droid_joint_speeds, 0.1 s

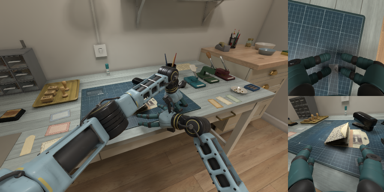R joints 42 -6 -38 79 -126 51 -114, 562 191 36, 34 88 -34, 91 -40 -10, 112, tips 19 -66 131, 19 66 131, -19 66 131, -19 -66 131. L joints 81 6 -55 36 -119 80 -101, 701 101 6, 31 -21 -93, -56 -83 0, 19, tips 19 17 109, 19 -18 109, -19 -18 109, -19 18 109. Torso joints 456. Camera 136 37 427, 77 34 -54, 41 -91 0

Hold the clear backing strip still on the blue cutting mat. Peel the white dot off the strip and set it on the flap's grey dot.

[0.00, -0.01, 0.01, -0.01, 0.00, 0.01, -0.01, 0.00, 0.000, 0.000, 0.000, 0.000, 0.000, 0.000, 0.000, 0.000, 0.000, 0.000, 0.000, 0.000, 0.01, -0.01, 0.00, -0.03, 0.00, -0.01, -0.01, 0.83, 0.000, 0.000, 0.000, 0.000, 0.000, 0.000, 0.000, 0.000, 0.000, 0.000, 0.000, 0.000, -0.001]
